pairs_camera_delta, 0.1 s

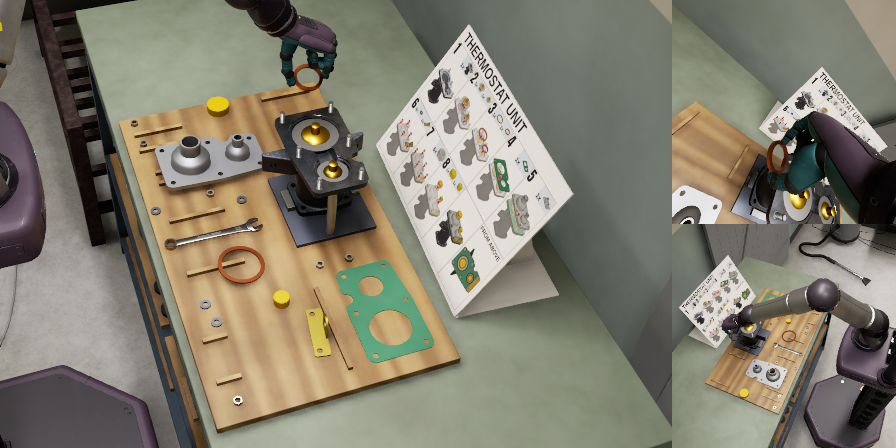R -43 -257 1673, -2 71 70, 94 -24 26, 32, tips 15 12 124, 15 73 125, 6 44 67, -10 41 59, -22 41 54. Base. Camera 2104, 5 -66 -75

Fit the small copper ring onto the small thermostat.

position x=+20 y=+44 z=-61 rotation rx=+3.5 ry=-1.2 rz=+1.2 grip=-15 thumb thumb_x=+0 thumb_y=+6 thumb_z=+0 index index_x=+1 index_y=-6 index_z=-1 middle middle_x=+0 middle_y=+0 middle_z=+0 ring ring_x=+0 ring_y=+0 ring_z=+0 little little_x=+1 little_y=+0 little_z=+0 | base forward=+0 left=+0 turn_left=+0.0
